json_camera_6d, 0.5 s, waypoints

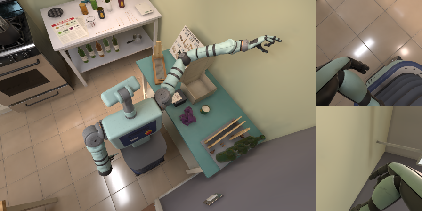R 605 -313 801, 91 42 2, 19 -36 -92, 46, tips 13 -1 105, 13 79 106, 5 37 63. L -423 493 1484, 59 -17 79, 59 -58 -56, 81, tips 13 10 103, 18 -89 104, 3 -90 105. Base. Camera 2036, 4 -43 -90
{"right": {"position": [0.605, -0.313, 0.801], "rotation": [0.373, -0.836, 0.402, 0.186, -0.357, -0.915], "gripper": 0.046, "thumb": [0.013, -0.001, 0.105], "index": [0.013, 0.079, 0.106], "middle": [0.005, 0.037, 0.063]}, "left": {"position": [-0.423, 0.493, 1.484], "rotation": [-0.555, -0.795, 0.244, 0.590, -0.584, -0.558], "gripper": 0.081, "thumb": [0.013, 0.010, 0.103], "index": [0.018, -0.089, 0.104], "middle": [0.003, -0.090, 0.105]}, "base": [0.000, 0.000, 0.000]}

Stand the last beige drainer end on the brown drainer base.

{"right": {"position": [0.667, 0.048, 0.958], "rotation": [-0.034, -0.242, 0.970, 0.853, -0.512, -0.098], "gripper": 0.046, "thumb": [0.013, -0.001, 0.105], "index": [0.013, 0.079, 0.106], "middle": [0.005, 0.037, 0.063]}, "left": {"position": [-0.422, 0.493, 1.484], "rotation": [-0.555, -0.796, 0.243, 0.591, -0.582, -0.559], "gripper": 0.081, "thumb": [0.013, 0.010, 0.103], "index": [0.018, -0.089, 0.104], "middle": [0.003, -0.089, 0.105]}, "base": [0.000, 0.000, 0.000]}
